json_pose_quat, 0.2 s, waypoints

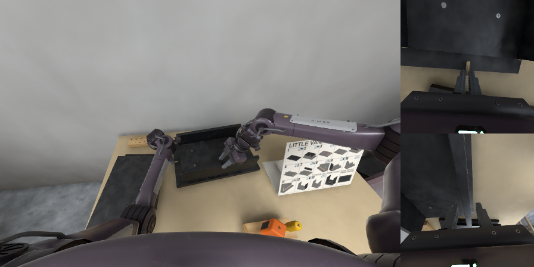R 439 -111 922, -9 41 -91, -98 -20 0, 36. L 501 158 812, -7 -22 -97, -97 -22 12, 6. Base. Head 0 50. Camera 133 -1 1502, 64 0 -77, 0 -100 0
{"right": {"position": [0.439, -0.111, 0.922], "rotation": [0.137, -0.758, 0.616, 0.168], "gripper": 0.036}, "left": {"position": [0.501, 0.158, 0.812], "rotation": [0.109, 0.781, -0.613, 0.041], "gripper": 0.006}, "base": [0.000, 0.000, 0.000], "head": [-0.002, 0.871]}

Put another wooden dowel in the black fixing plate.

{"left": {"position": [0.505, 0.157, 0.807], "rotation": [0.164, 0.778, -0.607, -0.001], "gripper": 0.000}}
